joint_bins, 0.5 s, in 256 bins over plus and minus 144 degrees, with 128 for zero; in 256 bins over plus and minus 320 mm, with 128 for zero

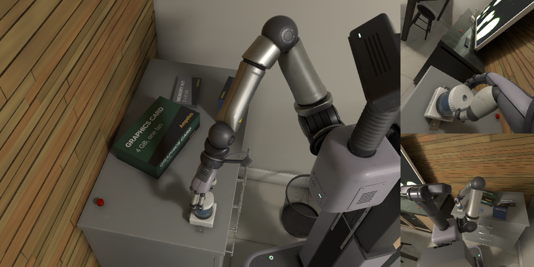R joints 160 25 15 130 144 7 172, 423 -69 107, -1 0 -100, 74 68 0, 49, tips 9 7 104, 21 68 105, 6 70 105, -8 36 47. Torso joints 826. Base. Camera 569 466 1048, -15 -63 -76, -97 23 1

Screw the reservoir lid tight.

128 128 128 128 129 128 127 112 129 123 129 128 129 128 128 130 128 128 128 128 128 128 128 128
